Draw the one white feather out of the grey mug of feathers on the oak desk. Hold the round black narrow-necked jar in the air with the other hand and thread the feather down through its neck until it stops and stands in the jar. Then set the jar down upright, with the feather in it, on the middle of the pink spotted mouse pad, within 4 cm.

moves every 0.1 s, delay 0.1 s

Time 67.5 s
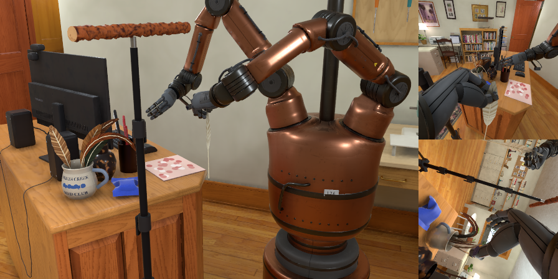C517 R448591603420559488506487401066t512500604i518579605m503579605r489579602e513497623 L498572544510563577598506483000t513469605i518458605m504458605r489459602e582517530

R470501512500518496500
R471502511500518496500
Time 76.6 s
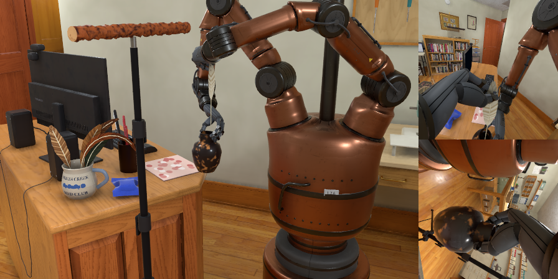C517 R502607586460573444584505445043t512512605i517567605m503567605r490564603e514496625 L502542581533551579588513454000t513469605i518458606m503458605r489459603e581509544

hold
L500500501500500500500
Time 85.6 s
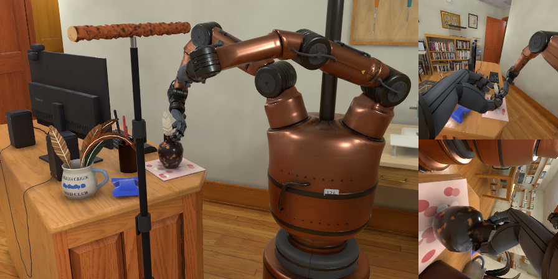C517 R464624640448574457565502424048t513508605i518570606m503569605r490566603e500526648 L491554567533552579588513454028t513481605i518440605m503440605r490440603e569530539

Rt500481498i500519498m500519499r500516500
Rt500485499i500516499m500516500r500515499
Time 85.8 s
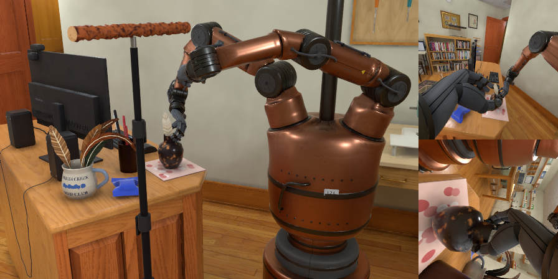C517 R464624640448574457565502424064t513501604i518578606m503577606r489574603e501526648 L491554567533552579588513454028t513481605i518440605m503440605r490440603e569530539

R500500500t500492500i499507500m500508500r500511499
hold
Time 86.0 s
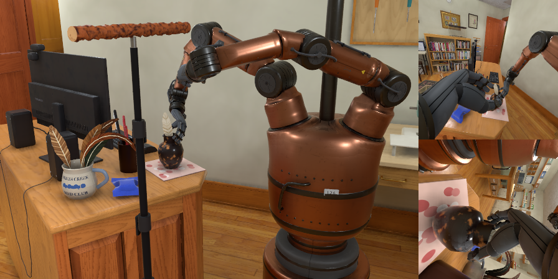C517 R464624640448574457565502424081t512492604i518587605m503586605r489583602e501526648 L491554567533552579588513454028t513481605i518440605m503440605r490440603e569530539

Rt500501501
Rm500499500
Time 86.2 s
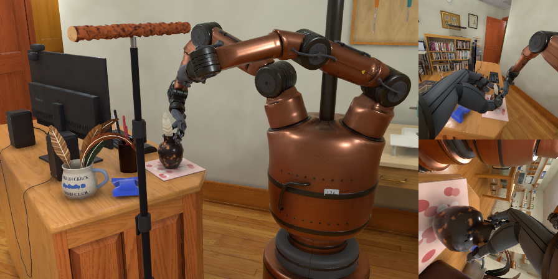C517 R464624640448574457565502424080t512493604i517585606m503585606r489585602e500526648 L491554567533552579588513454028t513481605i518440605m503440605r490440603e569530539

Rt500501500
R501499500t500501500
R502497501
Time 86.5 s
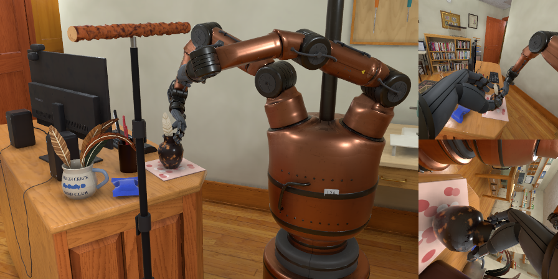C517 R464624640448574457565502424078t513494604i517585606m503585605r489585602e500526648 L491554567533552579588513454028t513481605i518440605m503440605r490440603e569530539

R505493504
R510486508
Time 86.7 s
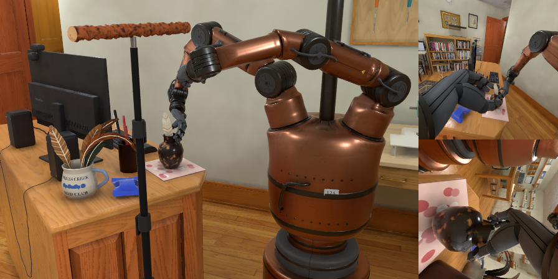C517 R465622641448574457565502424078t513494604i517585606m503585605r489585602e501525648 L491554567533552579588513454028t513481605i518440605m503440605r490440603e569530539

R515479512e506486496
R519473515e507482493
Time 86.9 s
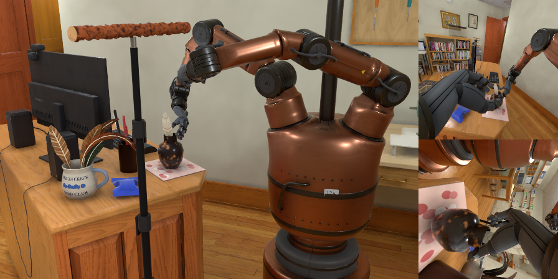C517 R468618644448574457565502424078t513494604i517585606m503585605r489585602e503521647 L491554567533552579588513454028t513481605i518440605m503440605r490440603e569530539

R521469517e509481493
R523466519e510481493
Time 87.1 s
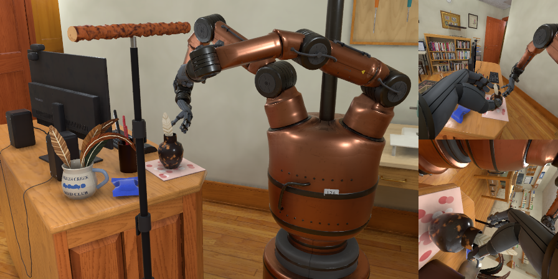C517 R472611647448574457565502424078t513494604i517585606m503585605r489585602e505517645 L491554567533552579588513454028t513481605i518440605m503440605r490440603e569530539

R523467519
R518474515
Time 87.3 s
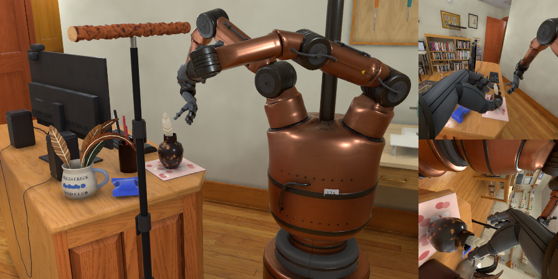C517 R477604651448574457565502424078t513494604i517585606m503585605r489585602e507513644 L491554567533552579588513454028t513481605i518440605m503440605r490440603e569530539

R513482510
R506491505
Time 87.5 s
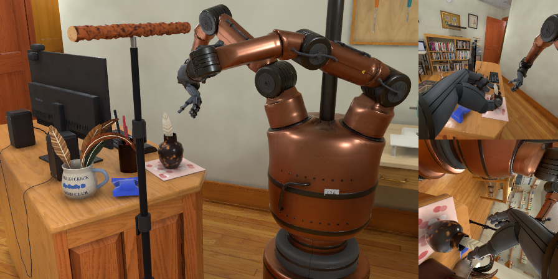C517 R480600654448574457565502424078t513494604i517585606m503585605r489585602e509511644 L492554567533552579588513454028t513481605i518440605m503440605r490440603e569530539

hold
hold
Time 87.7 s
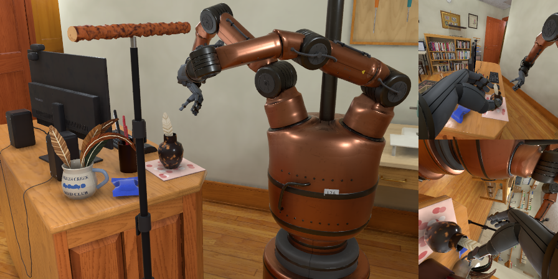C517 R481599654448574457565502424078t513494604i517585606m503585605r489585602e509511644 L491554567533552579588513454028t513481605i518440605m503440605r490440603e569530539

hold
hold
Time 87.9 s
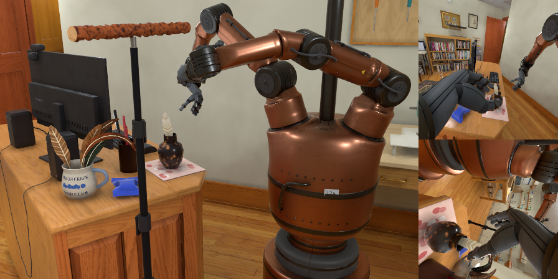C517 R481600654448574457565502424078t513494604i517585606m503585605r489585602e509511644 L491554567533552579588513454028t513481605i518440605m503440605r490440603e569530539

hold
hold
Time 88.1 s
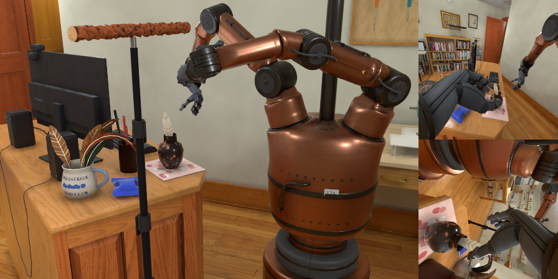C517 R481600654448574457565502424078t513494604i517585606m503585605r489585602e509511644 L491554567533552579588513454028t513481605i518440605m503440605r490440603e569530539

hold
hold
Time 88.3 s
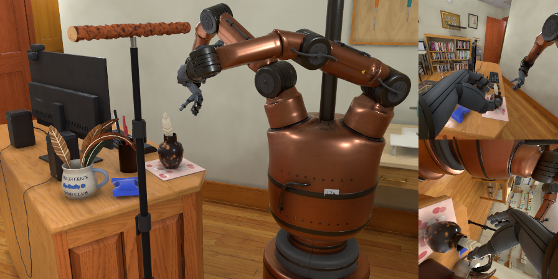C517 R481600654448574457565502424078t513494604i517585606m503585605r489585602e509511644 L491554567533552579588513454028t513481605i518440605m503440605r490440603e569530539

hold
hold
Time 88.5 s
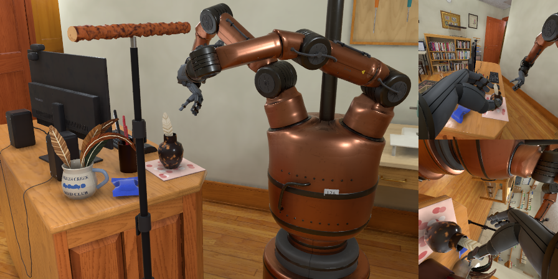C517 R481600654448574457565502424078t513494604i517585606m503585605r489585602e509511644 L491554567533552579588513454028t513481605i518440605m503440605r490440603e569530539

hold
hold
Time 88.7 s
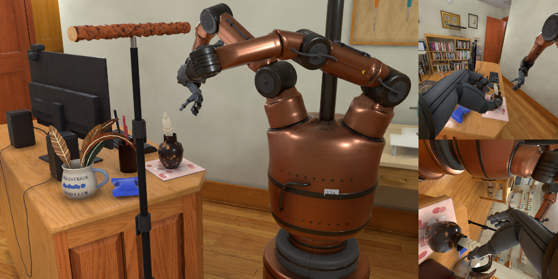C517 R481600654448574457565502424078t513494604i517585606m503585605r489585602e509511644 L491554567533552579588513454028t513481605i518440605m503440605r490440603e569530539

hold
hold
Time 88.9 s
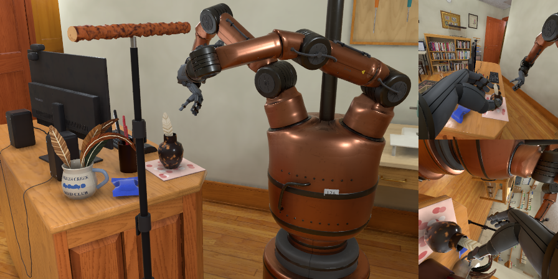C517 R481600654448574457565502424078t513494604i517585606m503585605r489585602e509511644 L491554567533552579588513454028t513481605i518440605m503440605r490440603e569530539

hold
hold
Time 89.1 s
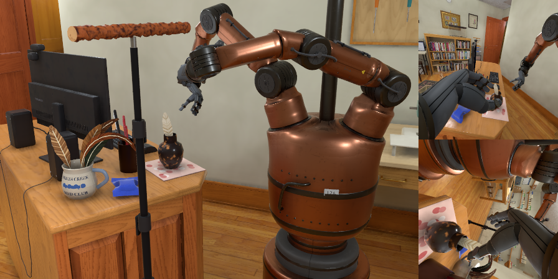C517 R481600654448574457565502424078t513494604i517585606m503585605r489585602e509511644 L491554567533552579588513454028t513481605i518440605m503440605r490440603e569530539

done
